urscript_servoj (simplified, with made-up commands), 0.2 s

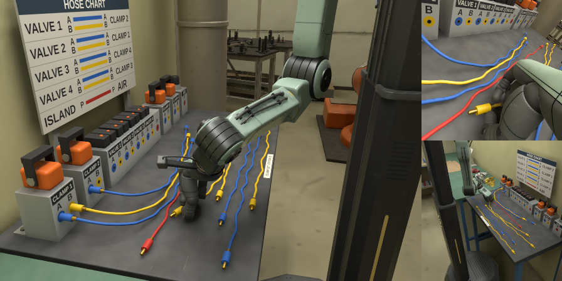R joints -62 -1 88 -34 -104 131, 353 229 5, 16 6 -98, 36 -93 0, 12, tips 22 34 128, 23 78 130, 8 52 89, -14 49 80. Torso joints 830. Base. Camera 154 866 462, 19 -90 -39, -98 -21 0
servoj([-1.0766, -0.0246, 1.5314, -0.5976, -1.8072, 2.2817])
rq_move(229)
set_thumb([0.022, 0.034, 0.128])
set_index([0.023, 0.078, 0.130])
set_middle([0.008, 0.052, 0.089])
set_ring([-0.014, 0.049, 0.080])
set_torso([0.830])
set_base([0.000, 0.000, 0.0000])

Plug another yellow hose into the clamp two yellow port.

servoj([-1.0766, -0.0320, 1.6068, -0.6081, -1.8643, 2.2416])
set_thumb([0.022, 0.033, 0.129])
set_index([0.024, 0.078, 0.130])
set_middle([0.008, 0.053, 0.089])
set_base([0.000, 0.000, -0.0001])
